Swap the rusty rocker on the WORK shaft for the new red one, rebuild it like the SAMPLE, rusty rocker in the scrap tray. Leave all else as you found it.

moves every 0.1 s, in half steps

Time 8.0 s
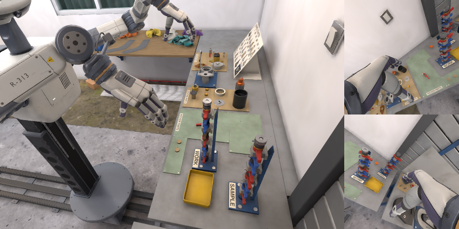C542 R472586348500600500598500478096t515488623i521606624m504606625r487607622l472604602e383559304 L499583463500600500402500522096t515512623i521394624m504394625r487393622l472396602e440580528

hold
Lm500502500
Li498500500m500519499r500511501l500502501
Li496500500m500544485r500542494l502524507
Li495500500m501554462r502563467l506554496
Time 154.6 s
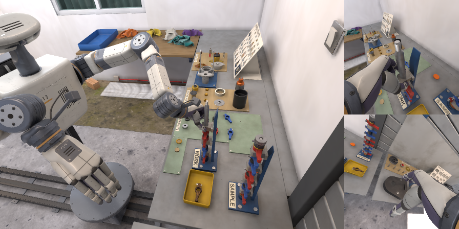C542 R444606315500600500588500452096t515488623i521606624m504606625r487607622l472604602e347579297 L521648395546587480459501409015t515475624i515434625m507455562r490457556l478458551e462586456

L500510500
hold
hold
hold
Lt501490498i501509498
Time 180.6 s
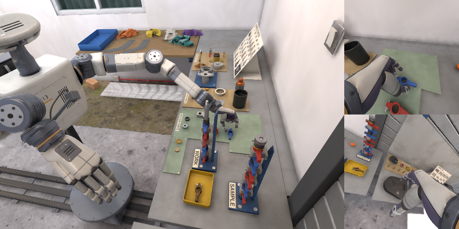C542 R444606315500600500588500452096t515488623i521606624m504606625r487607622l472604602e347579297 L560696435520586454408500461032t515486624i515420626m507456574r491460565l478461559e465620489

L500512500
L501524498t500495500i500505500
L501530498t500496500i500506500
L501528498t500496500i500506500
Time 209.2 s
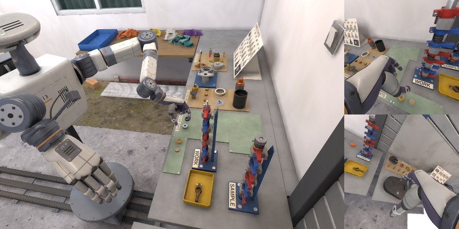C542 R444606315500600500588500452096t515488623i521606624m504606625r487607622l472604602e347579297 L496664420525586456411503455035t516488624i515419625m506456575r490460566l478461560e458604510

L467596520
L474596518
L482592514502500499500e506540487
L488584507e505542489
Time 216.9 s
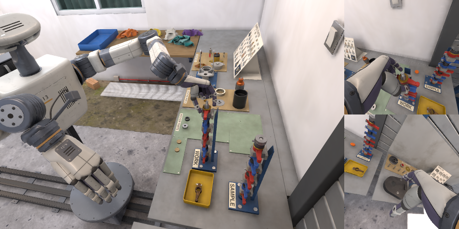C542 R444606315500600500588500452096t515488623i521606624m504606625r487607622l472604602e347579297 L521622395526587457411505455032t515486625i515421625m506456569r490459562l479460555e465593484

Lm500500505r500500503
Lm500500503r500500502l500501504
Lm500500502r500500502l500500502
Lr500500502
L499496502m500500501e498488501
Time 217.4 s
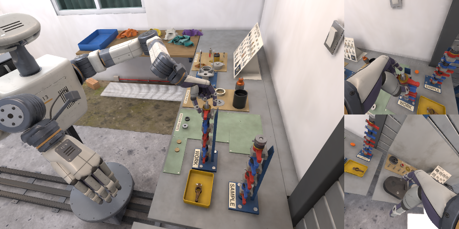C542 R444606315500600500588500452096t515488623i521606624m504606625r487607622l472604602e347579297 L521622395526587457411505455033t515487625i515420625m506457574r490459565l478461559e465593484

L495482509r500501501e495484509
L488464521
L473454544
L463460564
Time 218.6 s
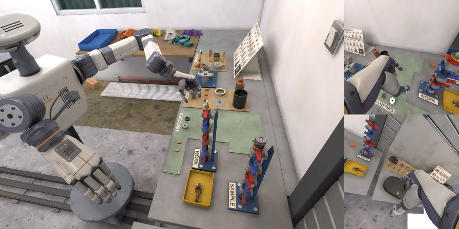C542 R444606315500600500588500452096t515488623i521606624m504606625r487607622l472604602e347579297 L510640432525586456411503455033t515487625i515420625m506457574r490460566l478461559e451603521

L485586575499500502500
L485586575
L488586573
L488586573499500502500
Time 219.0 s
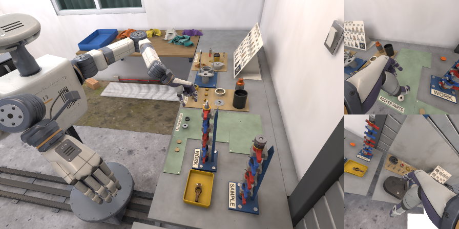C542 R444606315500600500588500452096t515488623i521606624m504606625r487607622l472604602e347579297 L507658447524587456411502455033t515487625i515420625m506457574r490460566l478461559e441610534

L487588575
L488586573
L488588565499500502500
L490586551
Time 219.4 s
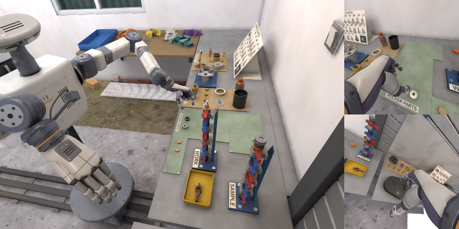C542 R444606315500600500588500452096t515488623i521606624m504606625r487607622l472604602e347579297 L505676462523587456411501455033t515487625i515420625m506457574r490460566l478461559e431613542

L494586536
L497584524
L499570510
L499554504e520506487
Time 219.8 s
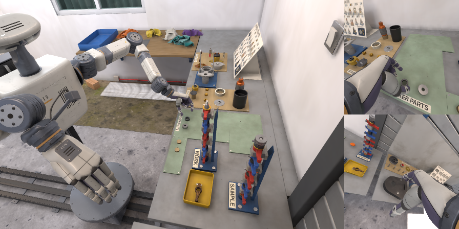C542 R444606315500600500588500452096t515488623i521606624m504606625r487607622l472604602e347579297 L504693468522587456411500455033t515487625i515420625m506457574r490460566l478461559e432615542

L500528500500500500500e513502489
Le505498497
hold
hold
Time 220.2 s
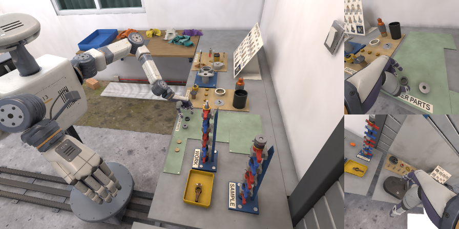C542 R444606315500600500588500452096t515488623i521606624m504606625r487607622l472604602e347579297 L503696468522587455411500455033t515487625i515420625m506457574r490460566l478461559e433615540

L500512500t500495500i500505500
L500524500
L500532500t500495500i500505500
L501528498t500496500i500505500
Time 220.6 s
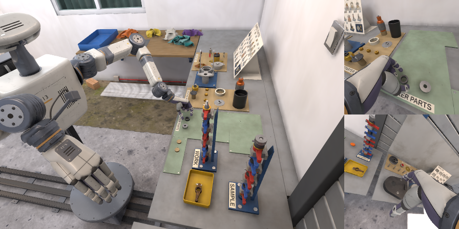C542 R444606315500600500588500452096t515488623i521606624m504606625r487607622l472604602e347579297 L503700468522587455411500455027t515483625i515425625m506457574r490460566l478461559e435616539

L500522500t500496500i500505500
L500514500t500496500i500505500
L500508500t500495500i500505500
Lt500495500i500505500
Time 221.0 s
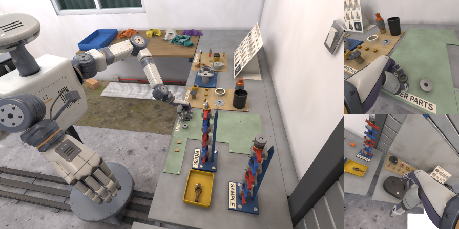C542 R444606315500600500588500452096t515488623i521606624m504606625r487607622l472604602e347579297 L503704468522587455411500455019t515478625i515431625m506457574r490460566l478461559e436617538

Lt500495500i500505500
Lt499494500i500505500
Lt499494500i500505500
Lt499496499i500503499
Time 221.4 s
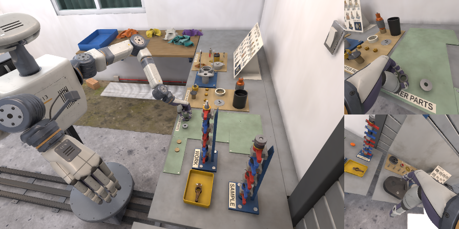C542 R443606315500600500588500452096t515488623i521606624m504606625r487607622l472604602e347579297 L503703468522587455411500455014t516475625i515435626m506457574r490460566l478461559e436617538

Lt500489497i501509497m500500498r500500498l501500499
Lt500483495i502515495m500500497r500500497l501500497
Lt500481494i502517494m500500497r500500497
L502498501t500481495i503517495m500500497r500500497l501500497
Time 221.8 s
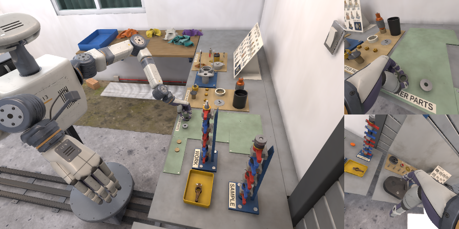C542 R444606315500600500588500452096t515488623i521606624m504606625r487607622l472604602e347579297 L503704468522587455411500455012t516474624i515436625m507456572r490460563l479461557e436617538

L500482500m500500497r500500497
L500458500t500485496i502515496m500500497r500500497l500500498
L502428494t500490498i501510497m500500497r500500497l500500498
L503406488t500492498i501509497m500500497l500500498
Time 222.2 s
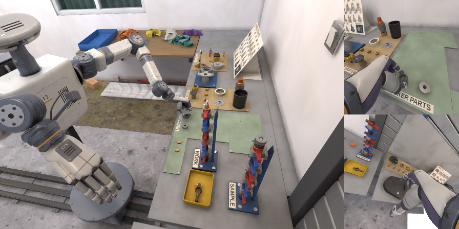C542 R444606315500600500588500452096t515488623i521606624m504606625r487607622l472604602e347579297 L504696468522587456411500455012t515473624i515436626m507456568r490460560l479461554e433615540

L505398476m500500497r500499498l500499498
L508398465t501490498m500500497
L513402454t501488497i502511497r499499499l500499499
L513402446t501486497i502512497m500499498r499499499l500499499
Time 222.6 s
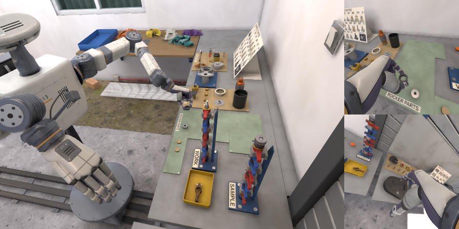C542 R444606315500600500588500452096t515488623i521606624m504606625r487607622l472604602e347579297 L505675461522587456411500455013t515474625i515436625m507456564r490459558l479459552e432613541

Re502500501 L514404442t501485496i502514496e534482474
L514406442t501483495i502516495r500499499l500499499
L516406444t502482495i503518494r500499499
L514408444
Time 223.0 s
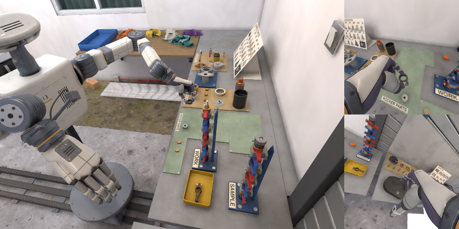C542 R444606315500600500588500452096t515488623i521606624m504606625r487607622l472604602e347579297 L508655449522587455411500455012t516473624i515436625m507455563r490458557l478458551e440609535

L514406444t501488497i502513496m500500499r500499499
L514406444t500490498i501511497r500499499
L514406444t501488497i502513496e539462451
L514404444t501486496i503515495e538458444
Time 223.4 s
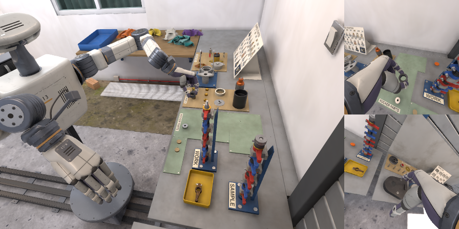C542 R444606315500600500588500452096t515488623i521606624m504606625r487607622l472604602e347579297 L511636437522587455411500455013t516474625i515436625m507455562r490457556l478458551e448603525

L514404444t501483495i503516495e535456443
L512406441t501482495i503517495e531454440
L513410437
L517416430t501485496i502515495
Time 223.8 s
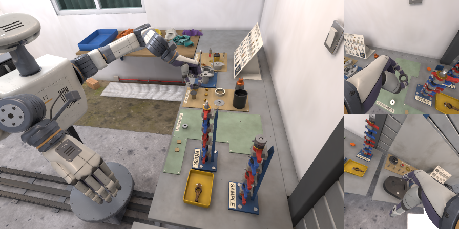C542 R444606315500600500588500452096t515488623i521606624m504606625r487607622l472604602e347579297 L514616425522587455411500455012t516473624i516436626m507455562r490457556l478458551e455594513

L521440417t501490498i501510497
L523462405t501492498i500508498
L524490401t501491498i501509498m500500501
L523504405i501508498e518484412
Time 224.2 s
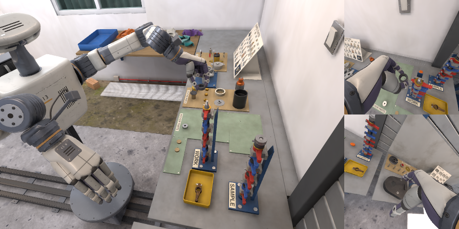C542 R444606315500600500588500452096t515488623i521606624m504606625r487607622l472604602e347579297 L518607406522587456411500455013t516474624i515436626m507455562r490457556l478458551e461588494

L516514428i501510497
L511512453t501489498i501511497
L506510479t501490498i501509497
Lt500491498i501508498
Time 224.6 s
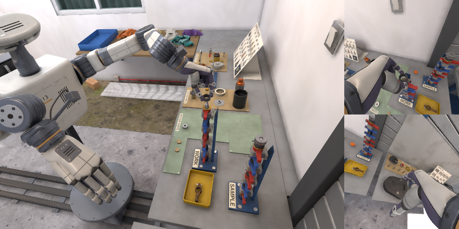C542 R444606315500600500588500452096t515488623i521606624m504606625r487607622l472604602e347579297 L521610395522587456411500455013t516474625i515436625m507455563r490457556l478458551e463587483

Lr500500501
hold
L500502500
L502514501
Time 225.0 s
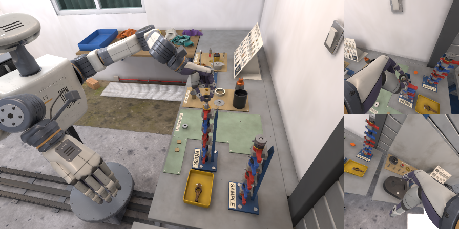C542 R444606315500600500588500452096t515488623i521606624m504606625r487607622l472604602e347579297 L521610395522587455411500455013t516474625i515435626m507455563r490457557l478458551e463587483

L504528501
L504536501
L502538501
L500532500
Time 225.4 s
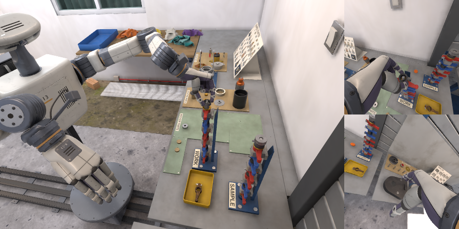C542 R444606315500600500588500452096t515488623i521606624m504606625r487607622l472604602e347579297 L521616395522587455411500455013t516474625i515435626m507455563r490457557l478458551e464590484

L500520500
L499510502
hold
hold
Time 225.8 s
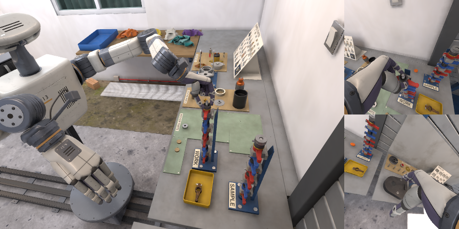C542 R444606315500600500588500452096t515488623i521606624m504606625r487607622l472604602e347579297 L521619395522587455411500455013t516474625i515435626m507455563r490457557l478458551e464591484

hold
Lt500496499i500505499
Lt500499500i500500501
Lt500502500i500498500
Lt500504500i500496500
Lt500510500i500489499m500500502r500501502l500501501
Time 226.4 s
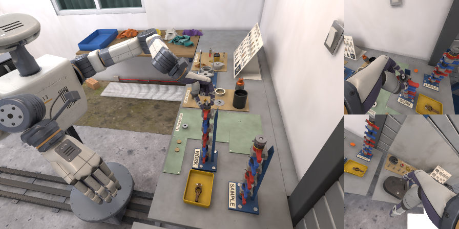C542 R444606315500600500588500452096t515488623i521606624m504606625r487607622l472604602e347579297 L521619395522587455411500455017t516476625i515433626m507455563r490457557l478458551e464591484

Lt499513499i500485499m500501505r500502504l500500503
Lt499509500m500500506r500501503l500501504
Lm499500506r500503504l501503504
Li500499500m499500506r500502504l501502505
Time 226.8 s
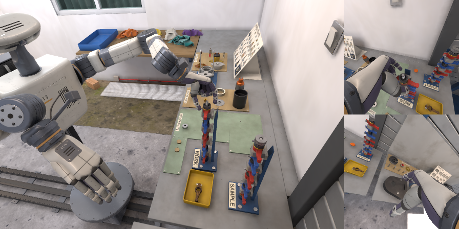C542 R444606315500600500588500452096t515488623i521606624m504606625r487607622l472604602e347579297 L521619395522587455411500455036t515488625i515419625m507456570r490460561l478460555e464591484

hold
Lr500500502
L500498500l500500502
L499490504r500499501l500500501
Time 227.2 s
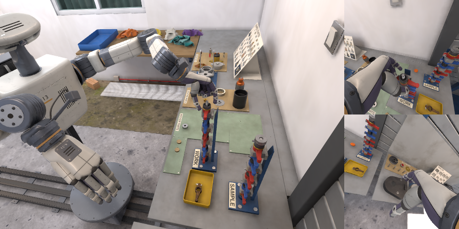C542 R444606315500600500588500452096t515488623i521606624m504606625r487607622l472604602e347579297 L521619395522587455411500455036t515488625i515419625m506456574r490461564l479461559e464591484

L494474513r500499501e495484511
L486460529m500500501r500499501e490480528
L474454549e485480546
L467476566504500501500
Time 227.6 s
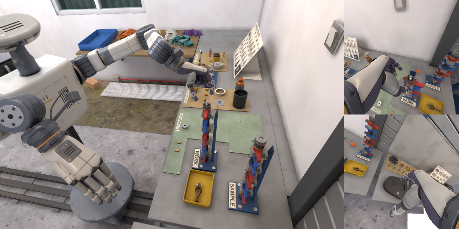C542 R444607315500600500588500452096t515488623i521606624m504606625r487607622l472604602e347579297 L518611403523587455411500455035t515488625i515419625m506456574r490460565l478461559e462588490

L467518574509500505500r500500501
L472558569514500508500
L479582561516500509500
L481590555518500509500
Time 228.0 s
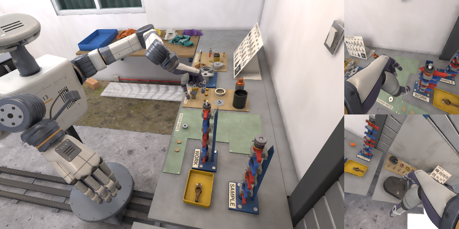C542 R444606315500600500588500452096t515488623i521606624m504606625r487607622l472604602e347579297 L512624417518592464411500455035t515488625i515419625m506456575r490460566l479461559e460592502

L481592553518500509500e492526535
L481592553518500509500e491522533
L481592553516500509500e489522530
L481592553516500509500
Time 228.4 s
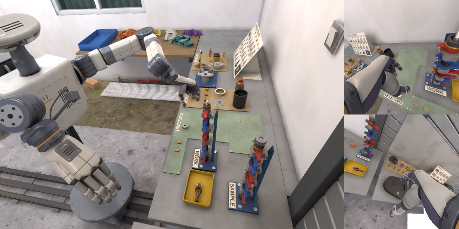C542 R444606315500600500588500452096t515488623i521606624m504606625r487607622l472604602e347579297 L508643428513596476411500455035t515488625i515419625m506456575r490460566l479461559e458597509

L482590551516500509500
L482592551518500509500
L482592551518500509500
L482590551518500509500
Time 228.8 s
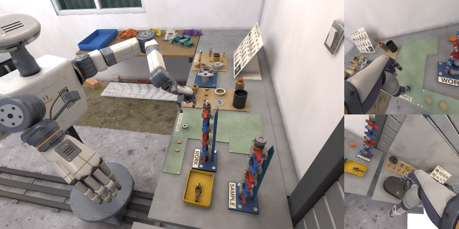C542 R444606315500600500588500452096t515488623i521606624m504606625r487607622l472604602e347579297 L504662439506599488411500455035t515488625i515419625m506456575r490460566l479461559e456604513

L481592553516500509500e491522518
Re498496499 L483592547514500508500e495520511
L487588538513500506500e499524504
L491586526509500505500e505522497
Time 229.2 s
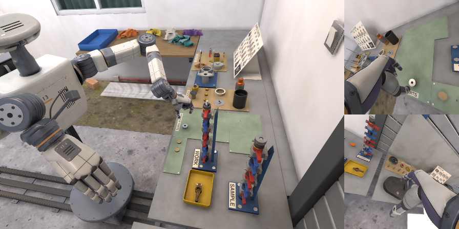C542 R444606315500600500588500452096t515488623i521606624m504606625r487607622l472604602e347579297 L500681449501600498410500455035t515488625i515419625m506456575r490460566l479461559e455609516

L493586519505500504500
L495574509504500501500
L497558503
L500536500
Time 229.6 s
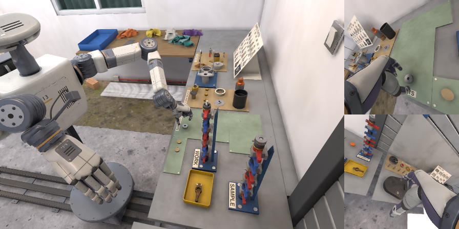C542 R444606315500600500588500452096t515488623i521606624m504606625r487607622l472604602e346579297 L499695451500600500410500455035t515488625i515419625m506456575r490460566l479461559e456614514

L500516500
hold
hold
L500512500t500495500i500505501
L502524499
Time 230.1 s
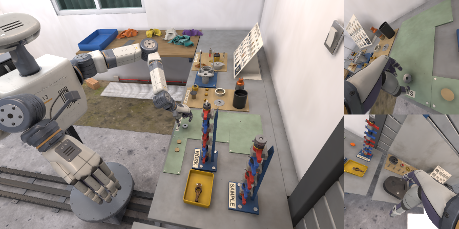C542 R444606315500600500588500452096t515488623i521606624m504606625r487607622l472604602e346579297 L499697451501600500411501455034t515487625i515420625m506456575r490460566l479461559e457615513

L502530499i500505500
L502528499t500496500i500506500
L501522498t500496500i500506500
L500516500t500496500i500506500
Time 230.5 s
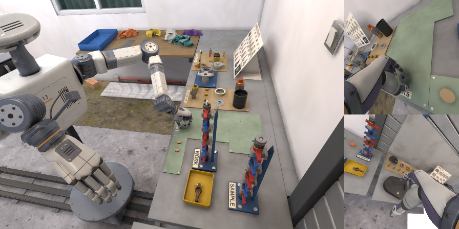C542 R444606315500600500588500452096t515488623i521606624m504606625r487607622l472604602e346579297 L500702450500600500410501455025t515481625i515427626m506456574r490460566l479461559e457618511

Lt500495500i500507500
Lt500495500i500507500
Lt500494500i500507500
Lt500499499i500503499
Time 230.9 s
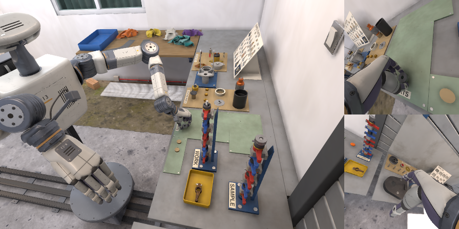C542 R444606315500600500588500452096t515488623i521606624m504606625r487607622l472604602e347579297 L500703451500600500410501455017t515477625i515433626m506456574r490460566l479461559e458618511

Lt500494498i500507498m500500499r500500499
Lt501488497i502512496m500500497r500500497l501500497
Lt501484496i502515495
Lm500500497r500500497
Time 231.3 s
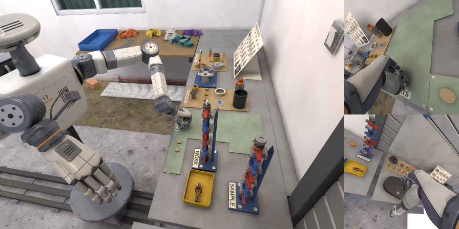C542 R444606315500600500588500452096t515488623i521606624m504606625r487607622l472604602e346579297 L500703451500600500411501455016t515476624i515435625m506456572r490460564l479461557e457618511

Li502514496m500500497r500500497l501500498
L501496498m500500497r500500497l500500498
L501478498m500500497r500500497l500500498
L501456498m500500497r500500497l500500498e497476510
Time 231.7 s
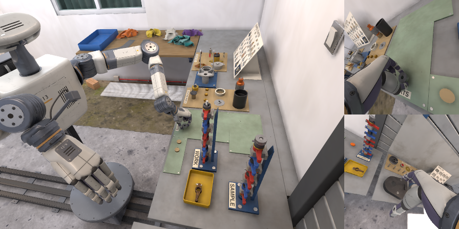C542 R444606315500600500588500452096t515488623i521606624m504606625r487607622l472604602e346579297 L500702450500600500410501455015t515476624i515435625m506456569r491460560l479461555e457618512

L501426498e493468517
L504404493m500500497r500499498l500499498e493464517
Re500502500 L507392483499498502500e498460506
L509392475m500500497r499499498e504462493
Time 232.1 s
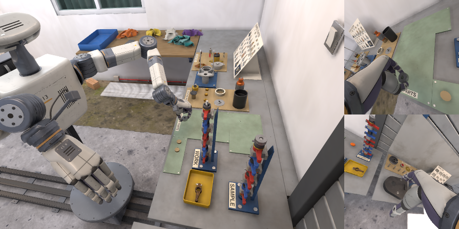C542 R444606315500600500588500452096t515488623i521606624m504606625r487607622l472604602e346579297 L500684449500600500411500455015t515476624i515435625m506456565r491460558l479460552e456610514

L513390468500498500500e506462485
L516394465500496500500m500499498r499499499l500499499e512462472
L517394463e514464466
L517390461500496500500e512454464
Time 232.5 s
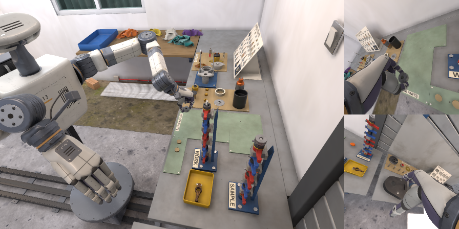C542 R444606315500600500588500452096t515488623i521606624m504606625r487607622l472604602e347578297 L504661442500600500412500453016t515476624i515435625m506455563r490459557l478459552e458602510

L515396463r500498499l500499499
L517394461
L517392461500496500500
L517394463
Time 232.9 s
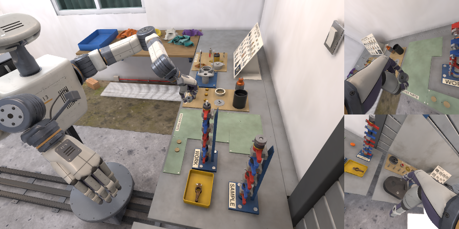C542 R444606315500600500588500452096t515488623i521606624m504606625r487607622l472604602e347579297 L507640434500600500413500451016t515476624i515435625m506455562r490457556l478458551e460594502

L515394463500496500500e506452450
L515396461e501444446
L518396457501498498500e494430440
L522402452501496498500e492436431
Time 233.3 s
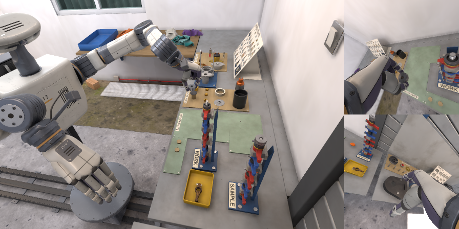C542 R444606315500600500588500452096t515488623i521606624m504606625r487607622l472604602e347579297 L510618426500600500414500449016t515476624i515435625m506455562r490457556l478458551e460582491

L529424433e498456412
L536454415500498500500e499474394
L541482406e499488385
L540500407e496502389
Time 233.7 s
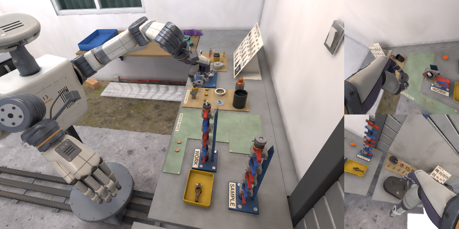C542 R444606315500600500588500452096t515488623i521606624m504606625r487607622l472604602e347579297 L517606410500600500415500448016t515476624i515435625m506455562r490457556l478458551e460575470

L531514428e496510412
L521516454
L512510480
hold
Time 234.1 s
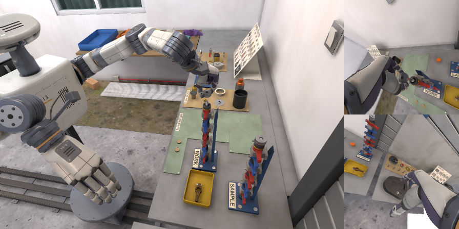C542 R444606315500600500588500452096t515488623i521606624m504606625r487607622l472604602e347579297 L522609399500600500415500448016t515476624i515435625m506455562r490457556l478458551e459577456

hold
hold
L499502489
L497504481
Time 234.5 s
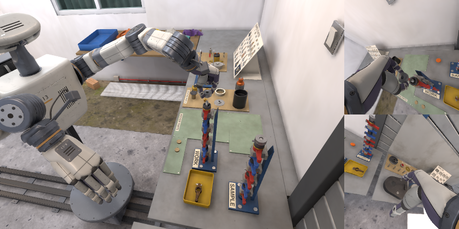C542 R444606315500600500588500452096t515488623i521606624m504606625r487607622l472604602e347579297 L522609398500600500415500448016t515476624i515435625m506455562r490457556l478458551e459578456

L496504478
L497504482
L498504491
L501506498
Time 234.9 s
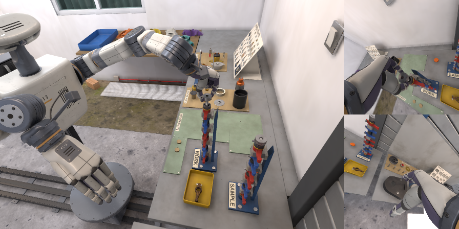C542 R444606315500600500588500452096t515488623i521606624m504606625r487607622l472604602e347579297 L521610394500600500415500448016t515476624i515435625m506455562r490457556l478458551e458578452

L502508501
L500510500
L500510500
L500512500
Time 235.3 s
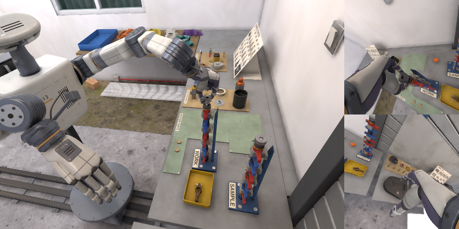C542 R444606315500600500588500452096t515488623i521606624m504606625r487607622l472604602e347579297 L522612395500600500415500448016t515476624i515435625m506455562r490457556l478458551e459579453

L498512499
L498510499500508500500
L501504498500542500500
L501502498500578500500e517502580
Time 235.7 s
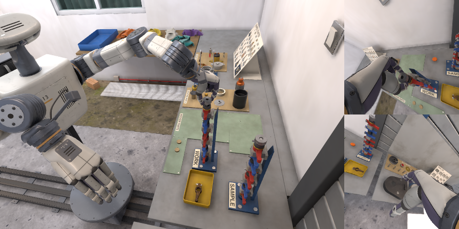C542 R444606315500600500588500452096t515488623i521606624m504606625r487607622l472604602e347579297 L522614395500600500409500458016t515475624i515435625m506455562r490457556l478458551e460580457

L501498498500598500500
L499500498499602502500
L499500498498602501500e510524575
L499500498498596499500
